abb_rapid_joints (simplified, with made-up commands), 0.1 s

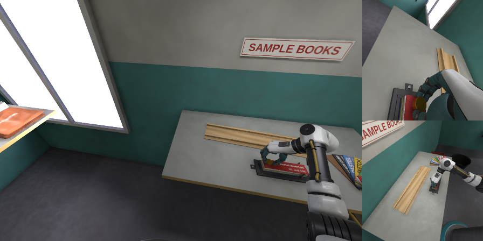R joints 37 28 71 59 -96 -66, 534 -354 68, 0 0 -100, 43 90 0, 20, tips 14 27 124, 23 62 125, 6 62 125, -10 43 56, -22 42 51. Torso joints 409. Base. Camera 81 6 662, 76 11 -64, 14 -99 0
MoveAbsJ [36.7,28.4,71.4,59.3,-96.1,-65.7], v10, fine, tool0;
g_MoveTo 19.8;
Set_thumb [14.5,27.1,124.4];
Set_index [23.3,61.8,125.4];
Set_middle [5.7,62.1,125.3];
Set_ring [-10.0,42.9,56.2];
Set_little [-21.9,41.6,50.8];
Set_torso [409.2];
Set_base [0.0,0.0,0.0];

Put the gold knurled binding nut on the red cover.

MoveAbsJ [36.6,28.2,71.2,59.1,-95.9,-65.8], v20, fine, tool0;
g_MoveTo 4.9;
Set_thumb [16.5,43.3,119.7];
Set_index [21.9,53.5,122.6];
Set_middle [5.7,55.3,122.8];
Set_ring [-10.1,43.1,56.1];
Set_little [-21.2,40.8,51.5];
Set_base [0.0,0.1,0.0];
